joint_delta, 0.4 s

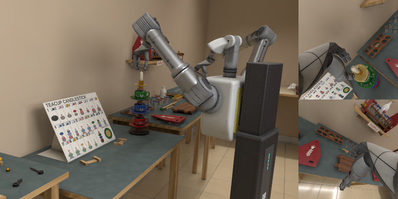R joints 7 145 -31 107 -22 29 156, 502 -487 331, 0 0 -100, 100 0 0, 104, tips 9 -10 133, 25 112 135, 7 113 135, -11 113 131. L joints 133 41 -102 97 100 -66 81, 649 -31 414, -3 -2 -100, -100 1 3, 46, tips 13 -19 134, 25 -81 136, 7 -81 136, -11 -45 67. Torso joints 557. Base. Camera -585 1363 570, 63 -76 -19, -76 -65 5

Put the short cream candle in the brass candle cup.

R500501501500500500501500 L507570500527502484454515t499506500i500493500m500493500r500501504 B500500500
